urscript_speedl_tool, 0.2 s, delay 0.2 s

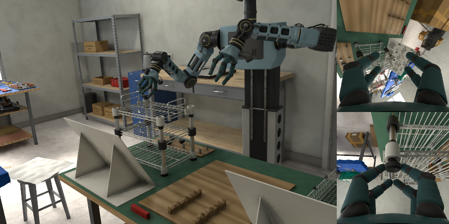R -149 328 1597, -42 76 -49, 76 0 -65, 27, tips 18 -21 131, 19 22 131, -19 8 127, -19 -8 127. L 184 209 1250, -55 79 -27, -40 -53 -75, 54, tips 18 35 131, 19 -35 131, -19 -35 131, -19 35 131. Base. Camera 627, -2 26 96, 100 7 0

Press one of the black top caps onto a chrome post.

speedl(in_tool([0.017, -0.001, 0.017, 0.00, 0.00, 0.00]), a=5) # right
rq_move(227) # right
set_thumb([0.000, 0.000, 0.000]) # right
set_index([0.000, 0.000, 0.000]) # right
set_middle([0.000, 0.000, 0.000]) # right
set_ring([0.000, -0.005, 0.000]) # right
speedl(in_tool([0.000, 0.000, 0.000, 0.00, 0.00, 0.00]), a=5) # left
rq_move(132) # left
set_thumb([0.000, 0.000, 0.000]) # left
set_index([0.000, 0.000, 0.000]) # left
set_middle([0.000, 0.000, 0.000]) # left
set_ring([0.000, 0.000, 0.000]) # left
set_base([0.000, 0.000, 0.00])
